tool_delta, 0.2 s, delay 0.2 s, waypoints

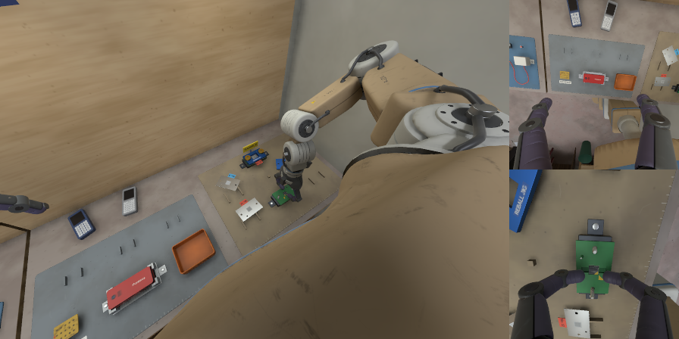R 119 579 301, 0 100 -1, 56 -1 -83, 24, tips 0 -21 130, 0 20 130. L -376 233 49, 0 100 0, 74 0 67, 126, tips 0 75 146, 0 -74 147. Base. Head -42 54. Camera 605, 0 82 58, 100 0 0

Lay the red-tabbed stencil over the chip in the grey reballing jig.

R455479481496500444519t500491501i500510500 L500499500500500500500 B500500501 E501500
